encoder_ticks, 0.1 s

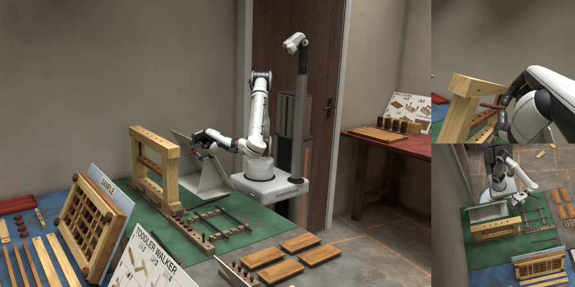R joints -47 4 127 -121 125 106, 506 69 1034, 55 -57 -61, 12 -67 74, 0, tips 24 50 154, 26 79 157, 9 64 89, -14 61 80, -31 59 72. Torso joints 392. Base. Camera 1351 1583 1595, -52 -81 -29, -84 54 0
1511,2095,3496,671,3469,3259,0,24,50,154,26,79,157,9,64,89,-14,61,80,-31,59,72,392,0,0,2048

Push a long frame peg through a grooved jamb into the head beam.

1547,2099,3481,662,3473,3307,0,25,56,151,27,73,154,9,64,89,-14,61,80,-30,58,73,392,0,0,2048
